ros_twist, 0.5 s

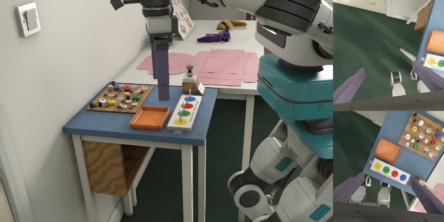R 423 -144 313, 0 0 -100, -6 -100 0, 128. L 481 166 258, 0 0 -100, 0 -100 0, 128. Base. Camera 544 917 561, -9 -89 -45, -99 12 -4

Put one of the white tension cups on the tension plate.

right_twist: {linear: {x: 0.079, y: -0.112, z: -0.111}, angular: {x: 0.00, y: 0.00, z: -0.69}}
right_gripper: {position: 0.048}
left_twist: {linear: {x: 0.000, y: 0.000, z: 0.000}, angular: {x: 0.00, y: 0.00, z: 0.00}}
left_gripper: {position: 0.128}
cmd_vel: {linear: {x: 0.000, y: 0.000}, angular: {z: 0.000}}
